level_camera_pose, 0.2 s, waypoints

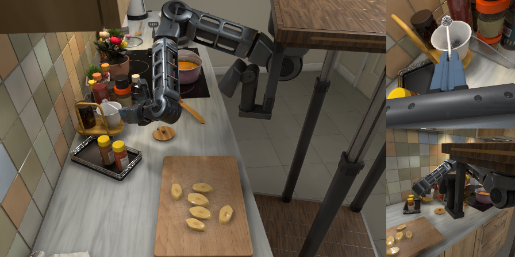R -239 565 813, -72 41 55, 63 9 77, 4. Camera 1604, 0 62 79, 100 0 0
R440641453428541555563509577004

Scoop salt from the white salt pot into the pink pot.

R440641453428542555563509577000
